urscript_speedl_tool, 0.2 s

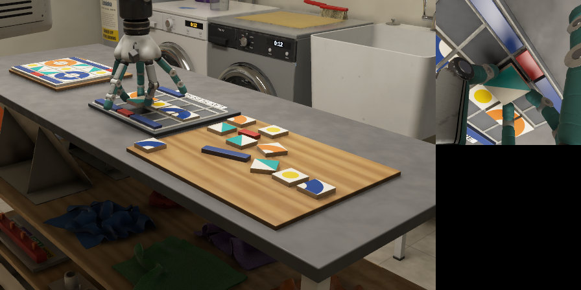R -179 386 1319, 0 100 0, -63 0 78, 50, tips 0 -33 147, 102 -33 138, 20 26 147, -19 26 147, -101 -33 138. Base. Camera 436, 0 36 93, 100 -1 0

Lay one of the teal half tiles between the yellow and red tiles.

speedl(in_tool([0.005, 0.018, 0.006, 0.00, 0.03, -0.07]), a=5)
rq_move(199)
set_thumb([0.000, 0.000, 0.000])
set_index([0.000, 0.000, 0.000])
set_middle([0.000, 0.000, 0.000])
set_ring([0.000, 0.000, 0.000])
set_little([0.000, 0.000, 0.000])
set_base([0.000, 0.000, 0.00])
